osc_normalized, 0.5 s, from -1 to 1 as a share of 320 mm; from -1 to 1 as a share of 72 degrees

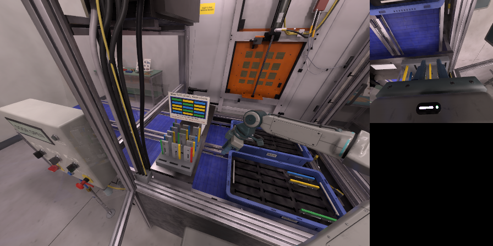R 484 100 1136, 2 37 -93, -100 6 0, 27. Base. Head 16 35. Camera 8 174 1615, 78 23 -58, 28 -96 0

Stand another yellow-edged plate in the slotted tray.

[-0.055, 0.462, 0.100, 0.180, -0.011, 0.000, 0.51, 0.000, 0.000, 0.000, 0.000, 0.000]
